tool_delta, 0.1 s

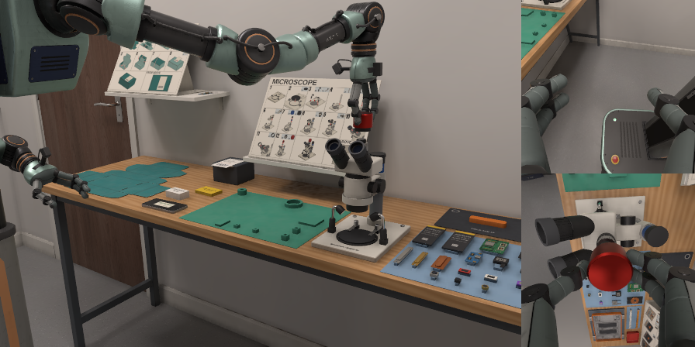R 246 200 1206, 1 100 2, 59 -3 81, 38, tips 0 -27 145, 12 28 146, -12 28 146. L -527 397 1245, 77 47 -42, -48 0 -88, 91, tips 0 55 146, 12 -54 146, -12 -54 146. Base. Camera 532, -1 27 96, 100 3 0

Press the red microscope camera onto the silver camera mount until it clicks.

R499500504500499500485t500536483i500471489m500470489 L500500500500500500501t500500500i500500500m500500500 B500500500
